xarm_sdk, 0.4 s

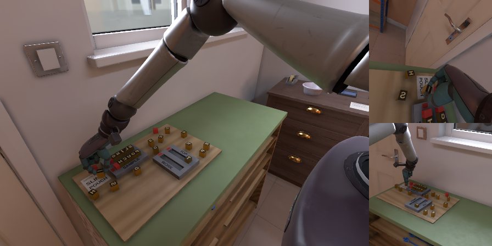R 659 216 913, 0 -1 -100, 45 90 -1, 8, tips 15 30 124, 15 62 125, 7 44 68, -10 41 60, -21 41 55. Base. Camera 140 307 1361, 63 -57 -52, -68 -73 -2
arm.set_servo_cartesian([658.8, 216.2, 913.3, -179.6, 0.5, 153.6])
arm.set_gripper_position(69)
arm.move_thumb(15.1, 30.1, 124.1)
arm.move_index(15.4, 61.7, 125.2)
arm.move_middle(6.8, 44.2, 68.1)
arm.move_ring(-9.7, 40.7, 60.5)
arm.move_little(-20.8, 40.5, 54.7)
base.move(0.0, 0.0, 0.0)

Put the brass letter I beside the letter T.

arm.set_servo_cartesian([608.7, 117.9, 940.7, -179.6, -0.1, 165.0])
arm.set_gripper_position(0)
arm.move_thumb(16.9, 46.1, 119.2)
arm.move_index(17.9, 46.0, 119.9)
arm.move_middle(6.9, 44.3, 63.2)
arm.move_ring(-9.7, 41.7, 57.5)
arm.move_little(-21.2, 41.5, 51.3)
